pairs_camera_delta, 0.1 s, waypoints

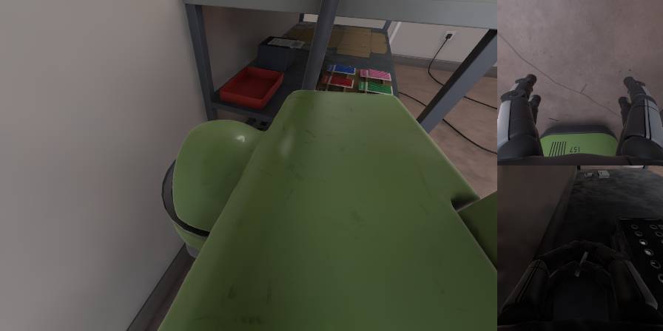R 51 -62 1054, 32 -32 89, 93 27 -24, 0, tips 18 -5 146, 18 8 146, -18 9 146, -18 -10 147. L -85 883 31, 0 66 75, -98 -16 14, 126, tips 18 74 147, 18 -74 147, -18 -74 147, -18 74 147. Base. Head -83 49. Camera 855, 0 -66 -75

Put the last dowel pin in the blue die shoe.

R: position x=+0 y=+0 z=+0 grip=+1 thumb thumb_x=+0 thumb_y=+3 thumb_z=-1 index index_x=+0 index_y=-4 index_z=-2 middle middle_x=+0 middle_y=-4 middle_z=-1 ring ring_x=+0 ring_y=+4 ring_z=-2 | L: position x=+0 y=-1 z=+0 rotation rx=-0.1 ry=+0.2 rz=+0.7 | base forward=+0 left=+0 turn_left=+0.0 | head pan=+0.1 tilt=+0.0
